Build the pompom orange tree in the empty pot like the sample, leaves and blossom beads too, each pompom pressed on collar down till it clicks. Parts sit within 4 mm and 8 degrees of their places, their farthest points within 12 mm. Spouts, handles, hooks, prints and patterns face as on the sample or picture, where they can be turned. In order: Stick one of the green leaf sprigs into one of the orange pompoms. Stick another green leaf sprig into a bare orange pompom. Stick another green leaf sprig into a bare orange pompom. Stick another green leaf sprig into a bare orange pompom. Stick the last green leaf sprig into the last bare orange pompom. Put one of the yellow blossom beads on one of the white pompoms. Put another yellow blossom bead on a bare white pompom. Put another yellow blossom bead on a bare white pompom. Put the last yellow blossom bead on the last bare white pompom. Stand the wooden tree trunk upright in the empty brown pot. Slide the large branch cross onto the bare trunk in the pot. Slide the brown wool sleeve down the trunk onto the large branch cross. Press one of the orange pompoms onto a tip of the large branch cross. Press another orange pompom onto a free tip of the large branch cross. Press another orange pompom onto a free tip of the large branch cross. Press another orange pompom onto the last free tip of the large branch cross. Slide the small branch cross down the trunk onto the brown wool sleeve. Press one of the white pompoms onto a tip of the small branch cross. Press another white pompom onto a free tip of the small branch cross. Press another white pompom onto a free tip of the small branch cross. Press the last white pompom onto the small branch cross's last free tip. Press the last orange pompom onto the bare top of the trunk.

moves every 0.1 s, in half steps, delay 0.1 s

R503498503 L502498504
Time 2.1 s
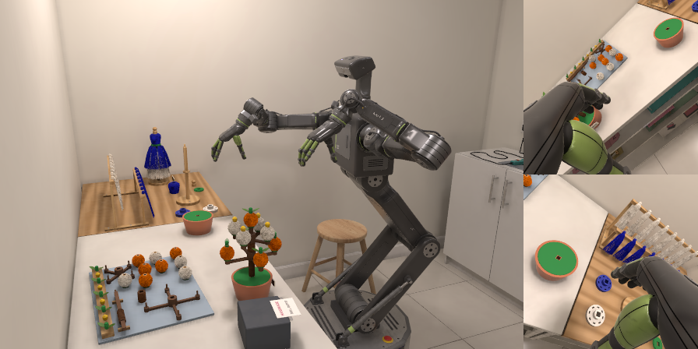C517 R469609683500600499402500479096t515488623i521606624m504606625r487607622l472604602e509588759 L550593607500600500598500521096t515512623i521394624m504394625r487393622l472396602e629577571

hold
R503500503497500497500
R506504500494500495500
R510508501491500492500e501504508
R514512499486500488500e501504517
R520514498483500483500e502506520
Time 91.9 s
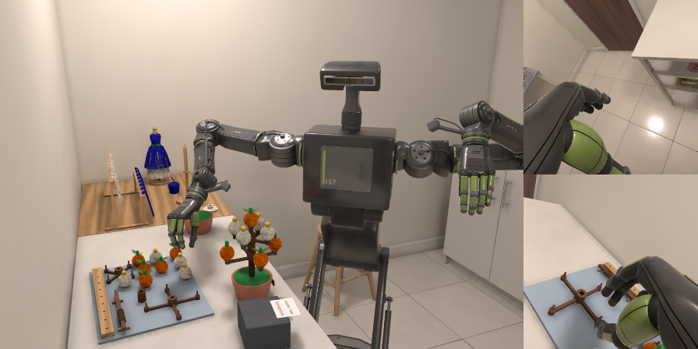C517 R445639547501592462445469423031t515524624i524569626m506570625r490540566l478539560e453579657 L629593509501600500531500595096t515512623i521394624m504394625r487393622l472396602e701577558

R500472500e500474500 L501472498e500472500
R500456500e500458500 L500458497e500458500
R498450499e500454500 L500452497e500444506
R501454498e500456500 L498454499e500446506
R500460500e498458499 L500458500e500464497
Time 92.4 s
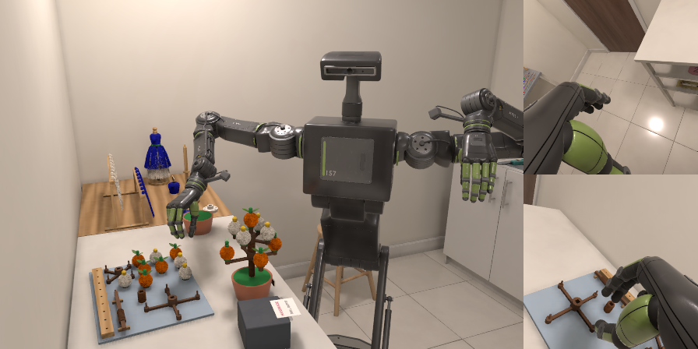C517 R445629547501592462445469423031t515524624i524570626m506570625r490540566l478539560e453572657 L629584509501600500531500595096t515512623i521394624m504394625r487393622l472396602e701568559

R500476500e498470499 L500474500e499484492
hold
hold
hold
R502496501
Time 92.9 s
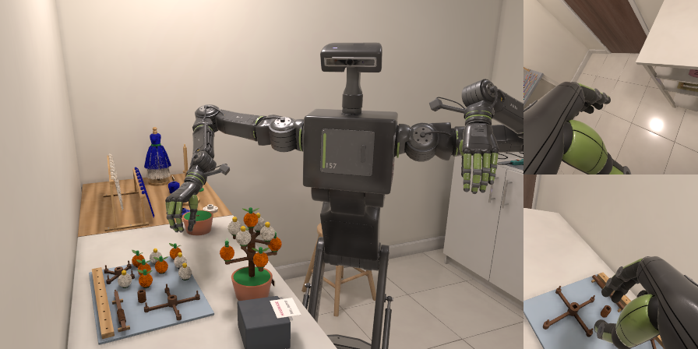C517 R445625547501592462445469423031t515524624i524570626m506570625r490540566l478539560e453566657 L629579509501600500531500595096t515512623i521394624m504394625r487393622l472396602e701563558

hold
B500500499
B500499494
B500498488
B500497480
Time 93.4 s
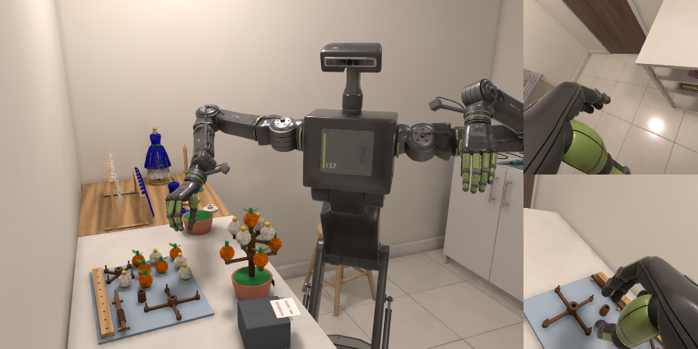C517 R444625549500592462444469424031t515524624i524570626m506570625r490540566l478539560e454566659 L627579508500600500533500594096t515512623i521394624m504394625r487393622l472396602e699563556

B500495474
B501494467
B501494461
B501493455
B500491449
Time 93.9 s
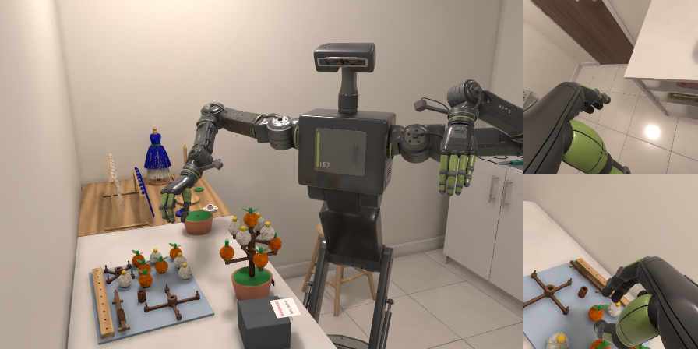C517 R435625565496592462435469430031t515524624i524570626m506570625r490540566l478539560e457566671 L612579504501600500543500590096t515512623i521394624m504394625r487393622l472396602e692563545

B500490443
B500490438
B501490434
B501489430
B501488426
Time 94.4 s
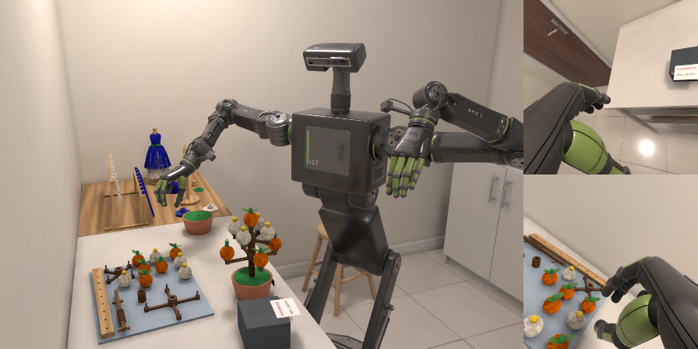C517 R424625600488592464421469447031t515524624i524570626m506570625r490540566l478539560e468566697 L583579501501600500563500578096t515512623i521394624m504394625r487393622l472396602e670563524

B501487423
B501487420
B500486418
B500486416
B501486416
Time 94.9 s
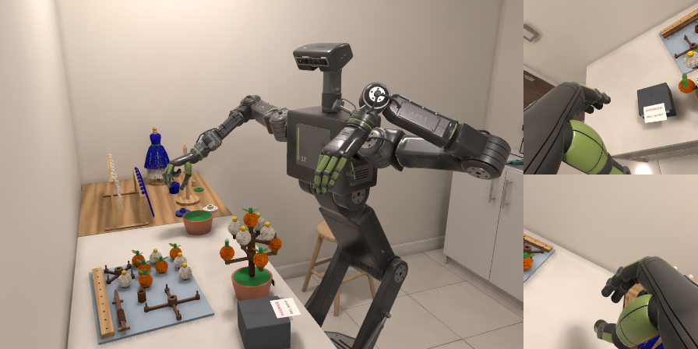C517 R422625653477592470408469475031t515524624i524570626m506570625r490540566l478539560e498566733 L540579507501600500585499553096t515512623i521394624m504394625r487393622l472396602e627563499

B501486415
B500486416
B500486416
B501486417
B501487419
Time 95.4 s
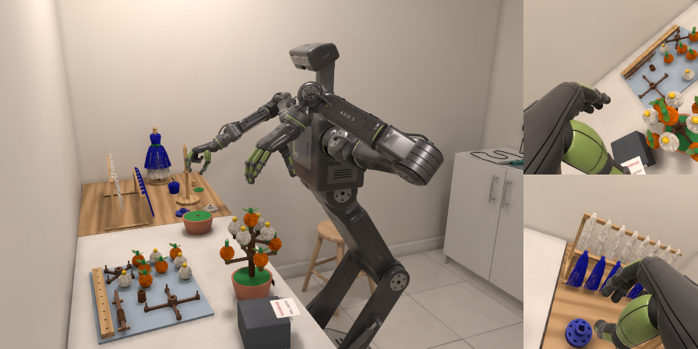C517 R435625697469592478405469502031t515524624i524570626m506570625r490540566l478539560e527566750 L506579524501600500596500527096t515512623i521394624m504394625r487393622l472396602e592563492

B501487422
B500488425
B500488428
B501489432
B501489437
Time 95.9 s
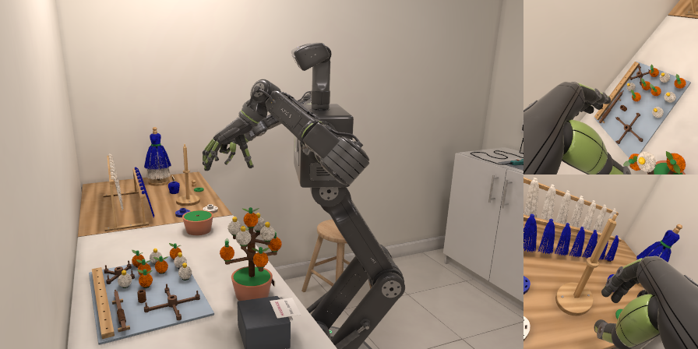C517 R459625736464592487410469529031t515524624i524570626m506570625r490540566l478539560e563566761 L479579550500600500600500499096t515512623i521394624m504394625r487393622l472396602e551563495

B501490442
B500491447
B500493452
B500493458
B501494465
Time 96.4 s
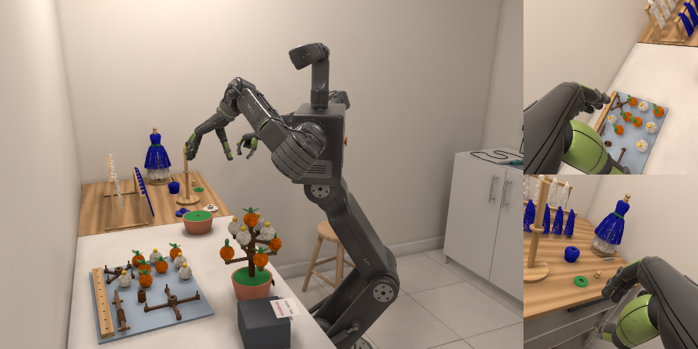C517 R483625759462592495417469547031t515524624i524570626m506570625r490540566l478539560e591566762 L464579573500600499598500478096t515512623i521394624m504394625r487393622l472396602e522563505

B501495471
B501497478
B500498485
B500499492
hold
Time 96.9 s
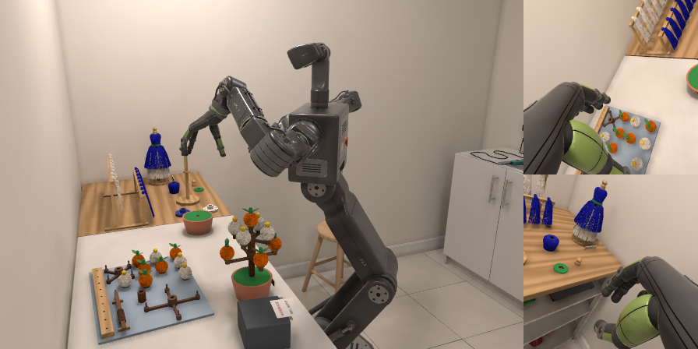C517 R494625767462592498422469554031t515524624i524570626m506570625r490540566l478539560e604566760 L459579583500600499595500470096t515512623i521394624m504394625r487393622l472396602e510563511

hold
hold
hold
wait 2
L498500499
L493500496500498500500
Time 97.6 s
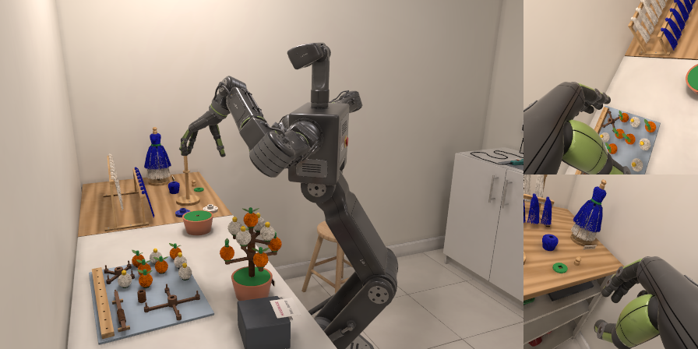C517 R494625767462592498422469554031t515524624i524570626m506570625r490540566l478539560e604566760 L459579583500600499595500470096t515512623i521394624m504394625r487393622l472396602e509563512

L487502494503496500500e504500498
L481504492503492500500e504498498
L476506488503490500500e503498500
L472510484503490500500e504502498
L469512481504488501500e507502498
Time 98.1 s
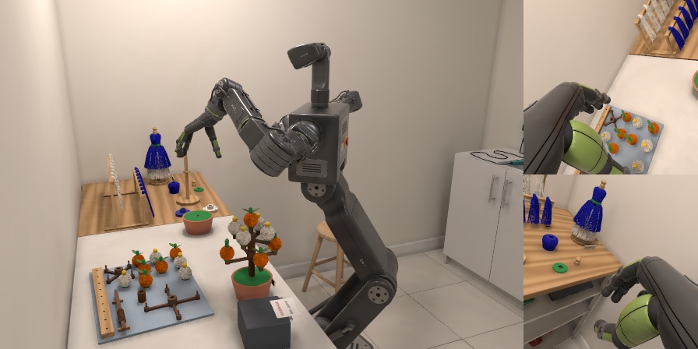C517 R494625767462592498422469554031t515524624i524570626m506570625r490540566l478539560e604566760 L455581581501600502597500475096t515512623i521394624m504394625r487393622l472396602e510563511

L464514477504486501500e508502497
L461518472504484501500e510500498
L458522466504484501500e510502498
L456524462502482501500e507502498
L455528457502482501500e512502495
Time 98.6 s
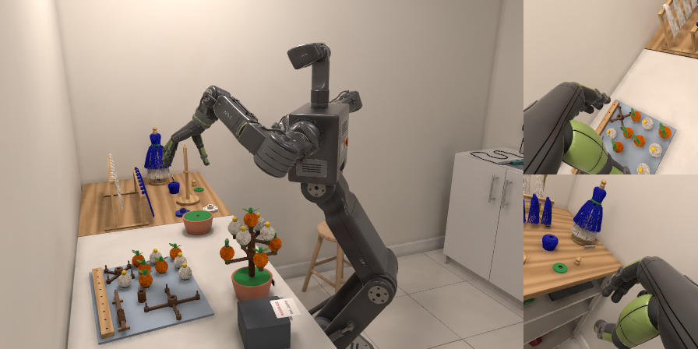C517 R494625767462592498422469554031t515524624i524570626m506570625r490540566l478539560e604566760 L445585575500600506599501487096t515512623i521394624m504394625r487393622l472396602e512563511

L458536451502480501500e514504496
L460538445502480501500e514506496
L463544442502480501500e514508496
L465546439499480502500e515510495
L470552437497480500500e511510496
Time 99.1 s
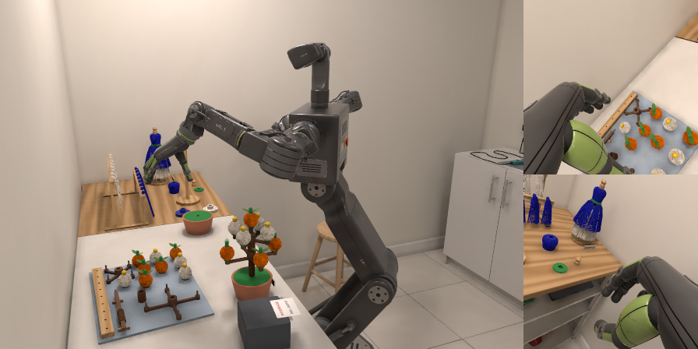C517 R494625767462592498422469554031t515524624i524570626m506570625r490540566l478539560e604566760 L433596560498600508600502507096t515512623i521394624m504394625r487393622l472396602e516565510

L475554437497482500500e511514496
L481556436497482500500e514512496
L487558439497484500500e514512496
L490558441496486499500e511514496
L494554445496486499500e511514496
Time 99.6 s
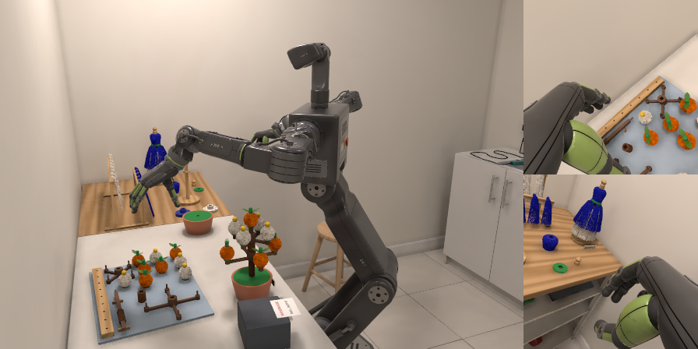C517 R494625767462592498422469554031t515524624i524570626m506570625r490540566l478539560e604565760 L427610545497600506597501522096t515512623i521394624m504394625r487393622l472396602e519568509

L499554449494488498500e508514497
L502550454494490498500e508514497
L501546462496492499500e505512497
L504540467497494497500e505510497
L505534473497494497500e504508498
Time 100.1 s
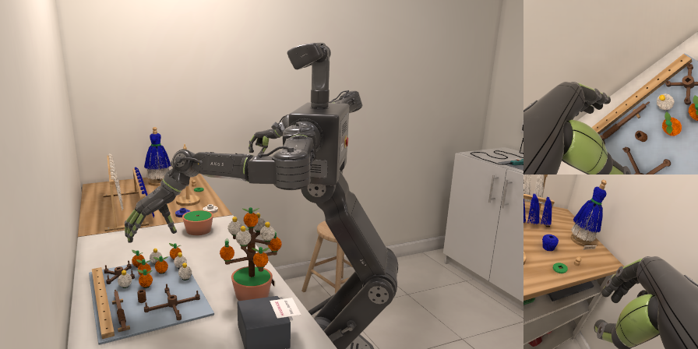C517 R494625767462592498422469554031t515524624i524570626m506570625r490540566l478539560e604566760 L427624532499600502595501532096t515512623i521394624m504394625r487393622l472396602e521572509

Re500504500 L504528477e506510500
L503520484497498500500e504508501
L503512490e503504500
L504508495
L501502498
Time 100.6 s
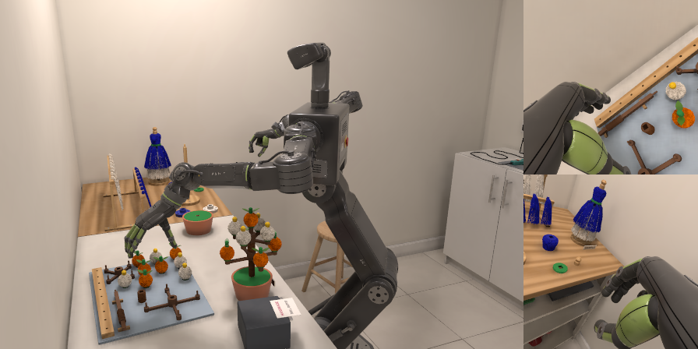C517 R494625767462592498422469554031t515524624i524570626m506570625r490540566l478539560e605566760 L428632526500600500594500535096t515512623i521394624m504394625r487393622l472396602e522574508

hold
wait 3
L500498503
hold
hold
hold
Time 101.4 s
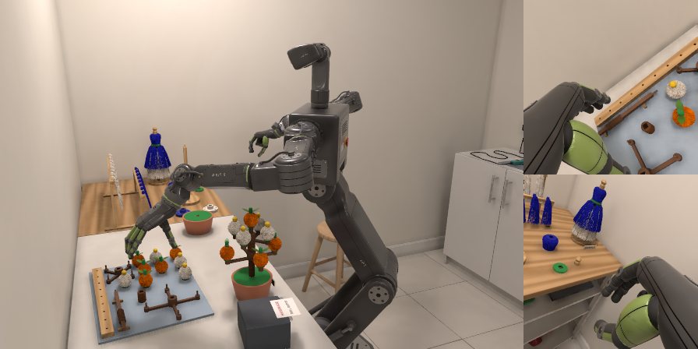C517 R494625767462592498422469554031t515524624i524570626m506570625r490540566l478539560e605566760 L428632526500600500594500535096t515512623i521394624m504394625r487393622l472396602e522574508

hold
Li501500500r500516501l500505502
Li502500500m501500500r500543492l502529507
Lm502500500r502562465l506558491
Li502500500r503548448l507559463
Ll505533455
Ll501507466
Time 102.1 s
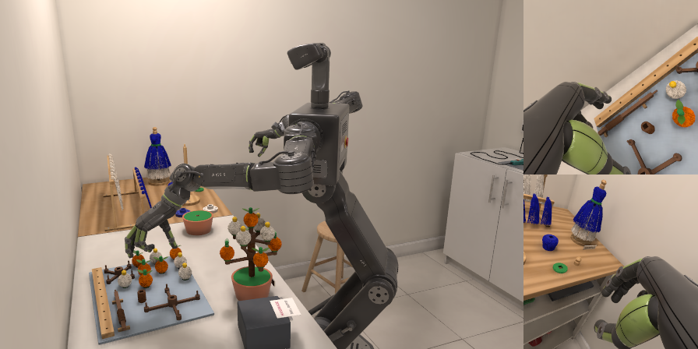C517 R494625767462592498422469554031t515524624i524570626m506570625r490540566l478539560e605566760 L428632526500600500594500535096t515512623i523395624m506394625r489456590l478454594e522574508

Ll500500489
Rt500504500i500495500m501497500 Lt500497501i500504501m500504500r500500495l500500495
R492502488502492501500t500505500m501495500 L484512497497498497500t500488501i500515501m500512500
R481504473503484505500t500505500 L467530493493496496500m500512500
R470508458503476508500t500504499i500497499m500498499 L448548487491494495500t500487500i500511500m500512500
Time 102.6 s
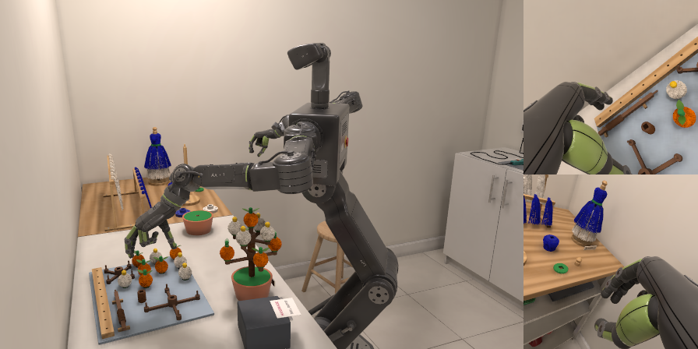C517 R494625766461592498421468552025t515527624i524566626m507567625r490540566l478539560e604566761 L427633526500600499594500535094t515508624i524401626m506399625r490460567l478461560e520574509

R462510449505468510500t500501500i500499500m500499500 L435560484487494494500t500489500i500511500m500512500
R460512445508464509500 L428568483484494494500t500487500i500512500m500512500
R460512445507464511500 L426568485485494495500t500486500i500511500m500512500
R461512443507466511500 L438558486488494495500t500489500i500512500m500512500
R461512443507466511500 L454544489490494497500t500490500i500512500m500512500
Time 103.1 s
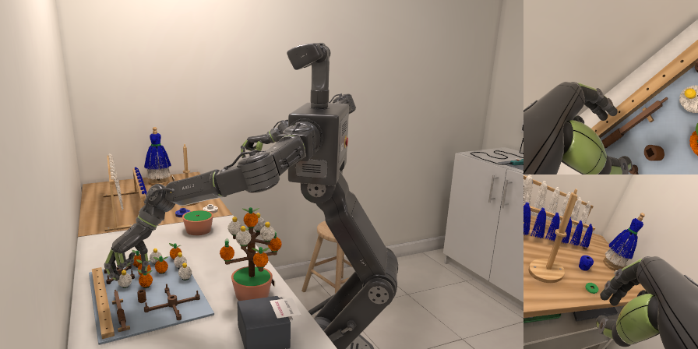C517 R484628752455589491413459526020t515529624i524564626m507565625r490540566l478539560e597570764 L410649521506599488591499540053t515488624i524421626m506418625r490460566l478461560e498575515

R461510443507464511500 L475524492t500491500i500508500m500512500
R463510445507464511500 Lt500491500i500506500m500505500
R463508445505466512500 L503496500499500502500t500497500m500505500
R463508445507466511500 Lt500497500
R466510447507468511500 Lt500498499i500503499m500502499
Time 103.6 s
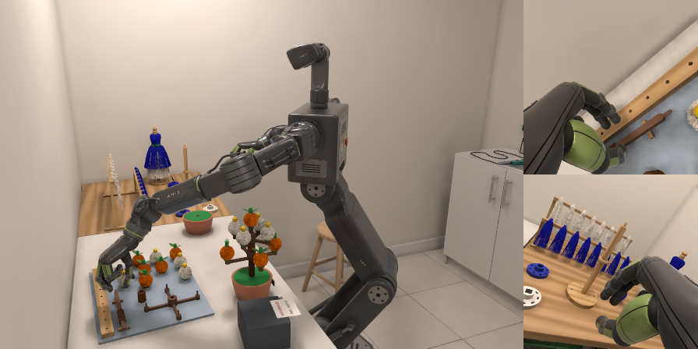C517 R472631737451585481414449494020t515529624i524564626m507565625r490540566l478539560e584575769 L403655519508598484590500543027t515475624i524433626m506432625r490460566l478461560e490577520

R471508454505472510500 Lt501490497i499506498m500505498r500499498l501499498
R473508458505474510500 Lt500498500i500501500m500501500r500499500l501500500
R467506453507470511500e461558496 L503498500t500493499i499503499m500504499r500500499l500500499
R463508448507466511500 Lt501489497i499505498m500505498r500500497l500500498
R462512446507466511500 Lt500503501i500497501m500498501r500500501l500500501
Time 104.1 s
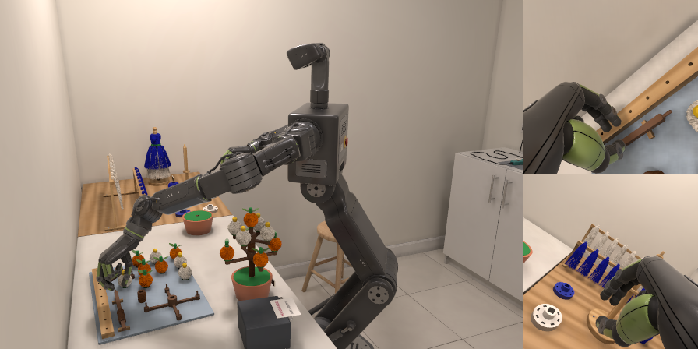C517 R462634721451582471426443465020t515529624i524564626m507565625r490540566l478539560e569590769 L403655519508598483590500543015t515468623i523438624m506437624r490460565l479461559e490577520

R459508444508466512500
R459508444508466512500 Lr500500502l500500502
R460508445507466511500
R461508443507466511500
R462506446507466511500
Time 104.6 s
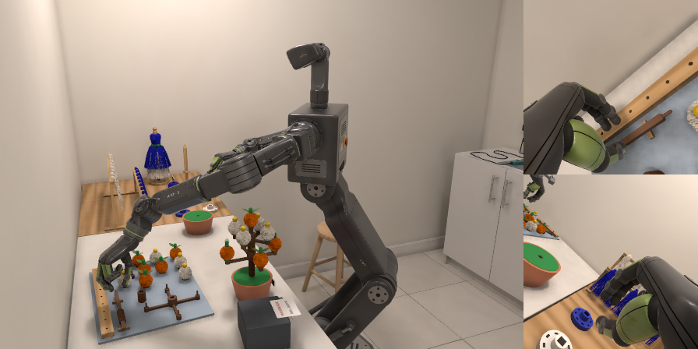C517 R451638706454580461447440440020t515529624i524564626m507565625r490540566l478539560e552603764 L403655519508598483590500543022t515472624i523434626m506435625r490460566l479461560e490577520

R470506456505472510500
R478504468503480508500
R490502484502490504500
R500498497502496501500
hold
